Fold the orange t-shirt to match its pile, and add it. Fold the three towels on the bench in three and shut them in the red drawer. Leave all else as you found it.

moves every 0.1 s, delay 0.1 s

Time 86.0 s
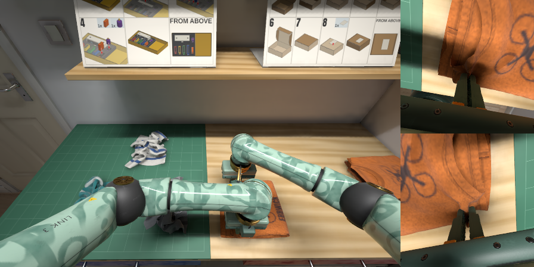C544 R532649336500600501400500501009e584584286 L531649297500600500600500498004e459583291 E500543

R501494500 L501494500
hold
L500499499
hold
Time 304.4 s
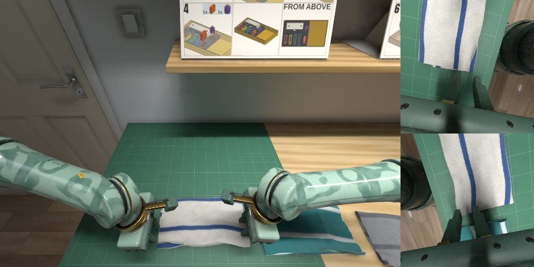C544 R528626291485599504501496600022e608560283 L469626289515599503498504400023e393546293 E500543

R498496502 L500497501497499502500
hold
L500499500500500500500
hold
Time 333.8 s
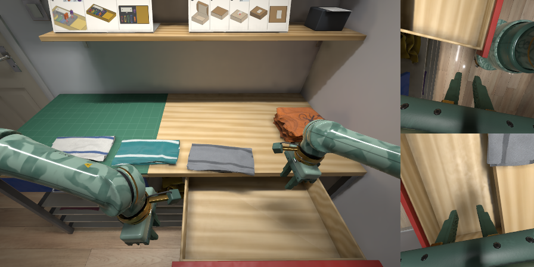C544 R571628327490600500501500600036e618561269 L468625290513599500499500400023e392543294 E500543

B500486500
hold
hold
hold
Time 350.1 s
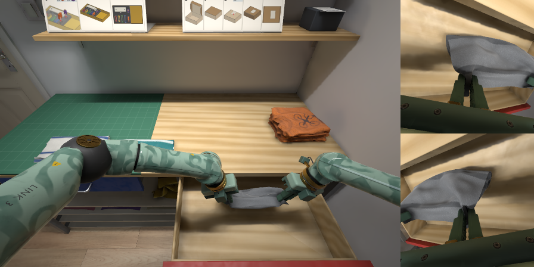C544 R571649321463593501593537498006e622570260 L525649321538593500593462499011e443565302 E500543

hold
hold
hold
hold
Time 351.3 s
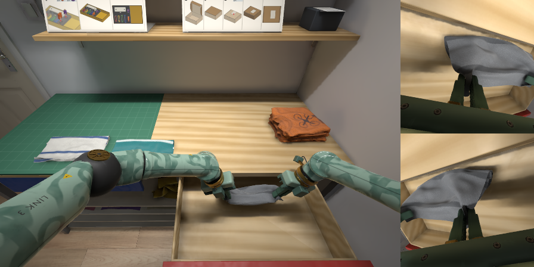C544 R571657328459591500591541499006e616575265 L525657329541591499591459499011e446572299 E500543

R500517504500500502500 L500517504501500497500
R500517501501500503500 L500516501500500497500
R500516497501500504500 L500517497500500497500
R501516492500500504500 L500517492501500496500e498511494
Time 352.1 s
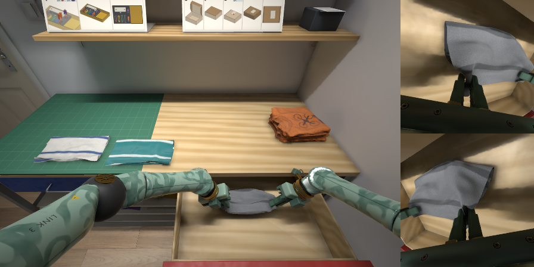C544 R571671324449586501586551499006e610584264 L525671325551586499586449498011e447584292 E500543

R500514484500500505500 L499514484500500495500
R501513484500500505500 L500513484500500496500
R501512484500500504500 L499512484500499496500
R501512483500500505500 L499512483500499495500
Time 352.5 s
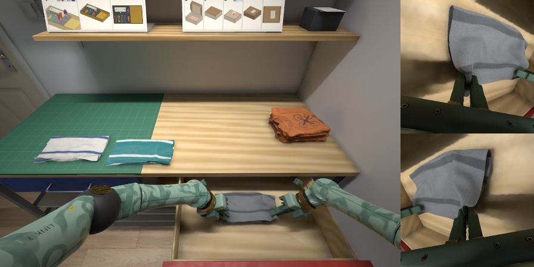C544 R571677317443582501582557499006e610588260 L525677318556583499583444498011e444590289 E500543

R501512483500500505500 L499512483500500495500
R501510484500500504500 L499510484500500495500
R500508486500500504500 L499508486500500496500
R500505489500500503500 L499506489500500497500
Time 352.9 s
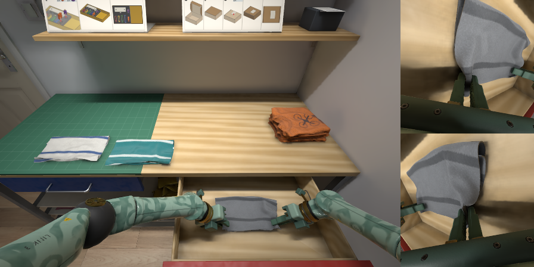C544 R571682311438578501578562499006e609591256 L524682311562578499578438499011e440595284 E500543

R500504492500500502500 L500504492500500498500
Re501499500
hold
hold
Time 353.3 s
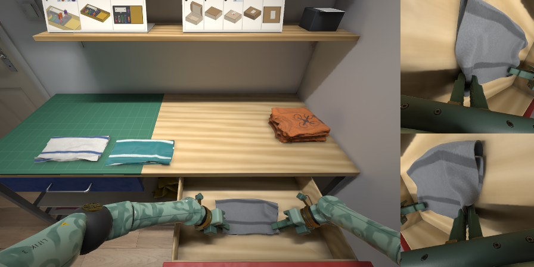C543 R571684308435576501576565499006e609593254 L525683309564577500577436499011e439597282 E500543

R501500499
R501499499500500500522 L499502497499500500517
R501498500 L499501497
R502497500 L498501497499501501500
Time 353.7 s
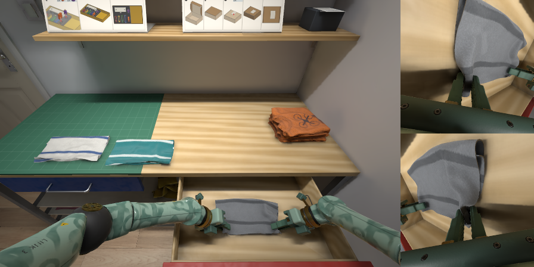C543 R570682308434575501575566499025e610592255 L526682310565576500576435499026e439597282 E500543

R505500500 L495503498
R505499500 L495501498
R505495501 L493499498
R506491501500500497500 L491496498498500503500
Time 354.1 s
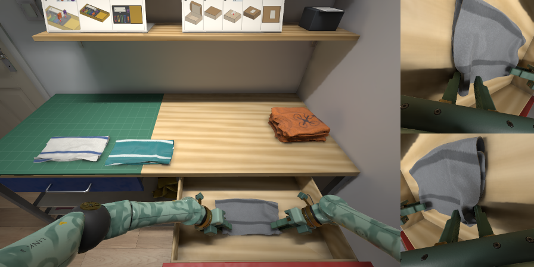C544 R571682308435576501576565499028e610591253 L525682309565576499576435498028e437596282 E500543

R514485501500500493500 L483488499498500507500e488477521
R523479500500500489500 L477480500499501511500e485465529
R518473502500500487500 L482473503500501514500e492461529
R508468506500499486500 L491468505500500515500
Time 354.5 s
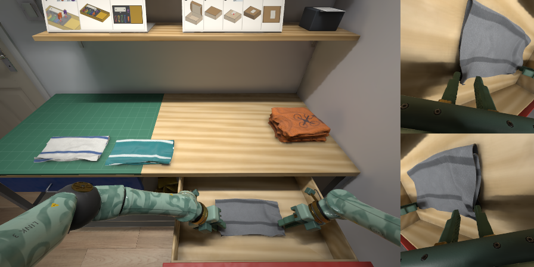C544 R579675308445583501583555499028e617585252 L517676309556583498583444499028e432588290 E500543

R502465509500499486500 L496464509500500516500
R501463511499500486500 L497463512500500516500
R500464511499500488500 L497464512499500513500
R498466511500500491500 L496465510499500510500
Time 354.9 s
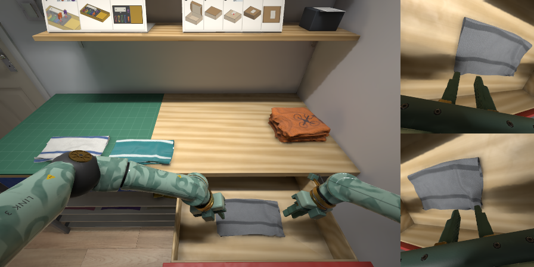C544 R580660313463593501593537499028e624573253 L516661313537593499593463499028e435573299 E500543

R494467510500500493500 L494466510500501508500
R490468510499500494500 L492467510500501506500
R486469510499500494500 L488467511500500506500e497470508
R482469510500500495500 L484468511500500506500
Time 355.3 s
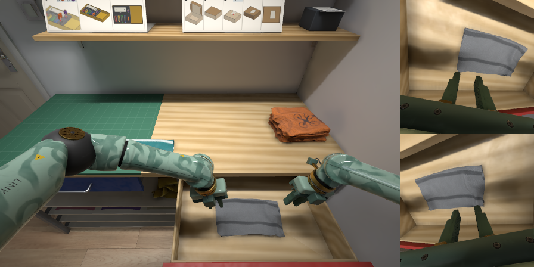C544 R577646317474596501596526499028e625567257 L513647317527596499596473499028e436561304 E500543

R479470510500499495500 L482469511499500506500
R478471510499499494500 L481470510499500506500
R477474510499500495500 L481474510500500506500
R479478509500500496500 L482478509500500505500
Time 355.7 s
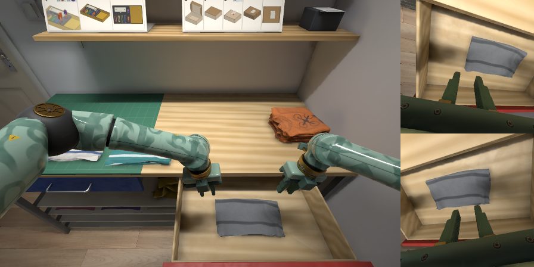C544 R569633322482598500598518499028e622565264 L505634322519598499598481499028e432549306 E500543

R484484506500500497500 L485483506500500503500
R488488504500500498500 L490488504500500502500
L495494502
R498498500500500499500 L498498501499500501500
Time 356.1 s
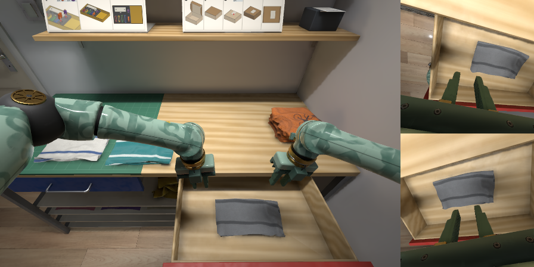C544 R562626325486599500599514499028e619563270 L500627325514599499599486499028e429543306 E500543

hold
L500500499
hold
hold
B500503500
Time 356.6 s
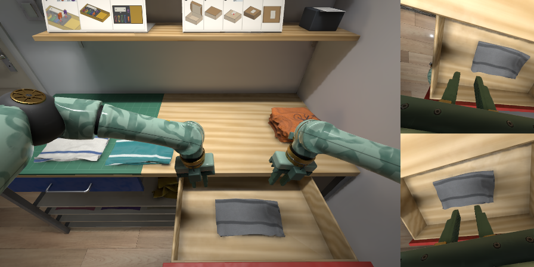C544 R562626325486599500599514499028e618563271 L499627325514599498599486499028e429543306 E500543

B500510500
B500521500
B500533500
B500543500
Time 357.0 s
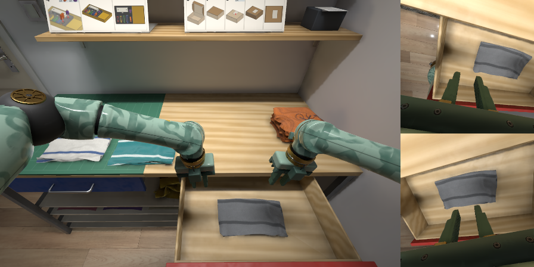C544 R562627325486599500599514499028e617563271 L499627325513599498599487499028e428543306 E500543

B500551500
B500557500
B500560500
B500563500
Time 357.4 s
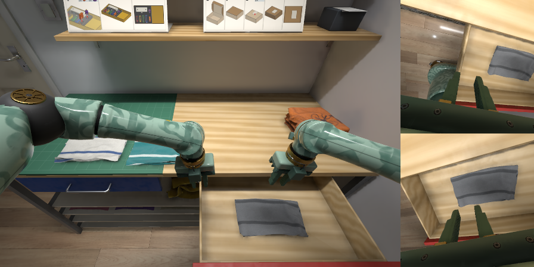C544 R562626325486599500599514499028e618563271 L499627325514599498599486499028e429543306 E500543

B500560500
B500557500
B500551500
B500543500
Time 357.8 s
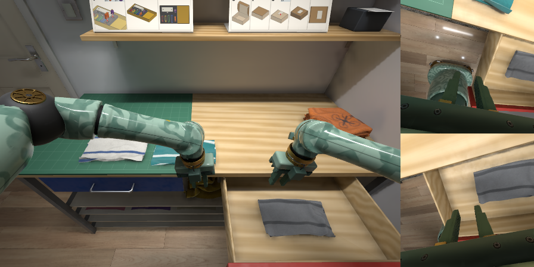C544 R562626325487599500599513499028e619563271 L499627325514599498599486499028e429543306 E500543

B500533500
B500521500
B500510500
hold
